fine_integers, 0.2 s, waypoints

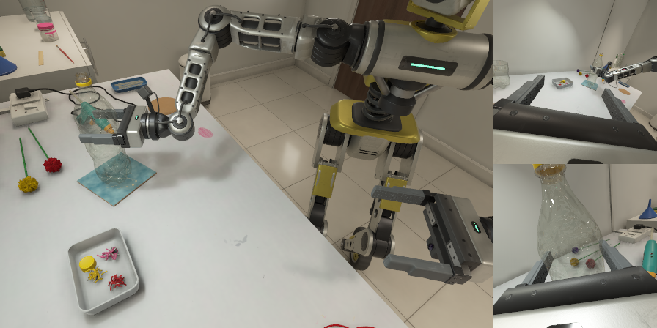R 349 -739 179, 29 -96 1, -96 -29 0, 88. L 537 -118 267, 4 -100 0, -100 -4 1, 110. Camera 818 -282 599, -72 -12 -69, -22 97 6
34870,-73899,17868,14163,-10497,14334,8819,53664,-11778,26717,12481,-11838,12350,10993

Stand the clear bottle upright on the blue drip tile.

34822,-73887,17683,14236,-10523,14289,8693,53671,-11802,26696,12497,-11858,12339,10993
